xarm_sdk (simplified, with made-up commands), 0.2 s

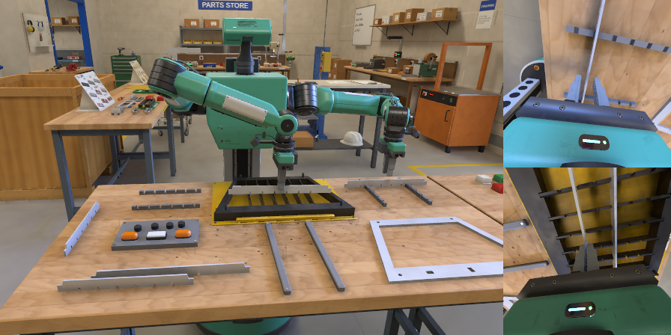R 489 83 68, 0 -2 -100, -100 0 0, 3. L 363 512 56, 0 0 -100, 100 0 0, 24. Base. Camera 1516 -128 509, -93 10 -34, 11 99 1
right.set_servo_cartesian([488.7, 82.9, 68.1, 179.8, -1.4, -90.1])
right.set_gripper_position(21)
left.set_servo_cartesian([362.8, 511.8, 56.1, 180.0, 0.3, 89.9])
left.set_gripper_position(183)
base.move(0.0, 0.0, 0.0)

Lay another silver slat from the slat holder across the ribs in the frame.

right.set_servo_cartesian([488.8, 82.0, 68.1, 179.8, -1.4, -90.1])
right.set_gripper_position(1)
left.set_servo_cartesian([362.9, 510.8, 56.8, 179.9, 0.2, 89.9])
base.move(0.0, 0.1, 0.0)
